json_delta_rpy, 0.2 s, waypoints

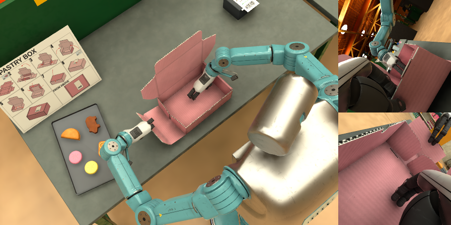R 521 -48 18, 15 1 -99, -1 100 1, 60, tips 14 9 124, 20 85 125, 5 83 125. L 506 239 92, 31 -46 -83, 14 89 -44, 0, tips 15 -42 124, 20 -54 125, 4 -53 125. Base. Camera -55 454 1527, 35 -20 -91, -61 -79 -6

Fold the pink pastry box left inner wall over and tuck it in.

{"right": {"position": {"x": -1.9, "y": -3.6, "z": -13.8}, "rotation": {"roll": -0.5, "pitch": 0.5, "yaw": 0.2}, "grip": 0.60, "thumb": {"thumb_x": 1.0, "thumb_y": 1.1, "thumb_z": 0.2}, "index": {"index_x": 1.0, "index_y": -1.8, "index_z": 0.5}, "middle": {"middle_x": 0.0, "middle_y": -0.5, "middle_z": 0.1}}, "left": {"position": {"x": 1.6, "y": -21.4, "z": 22.2}, "rotation": {"roll": 6.7, "pitch": 0.1, "yaw": 2.5}, "thumb": {"thumb_x": 2.9, "thumb_y": -28.8, "thumb_z": -14.9}, "index": {"index_x": -0.6, "index_y": 20.7, "index_z": -9.9}, "middle": {"middle_x": 1.0, "middle_y": 10.0, "middle_z": -5.0}}}
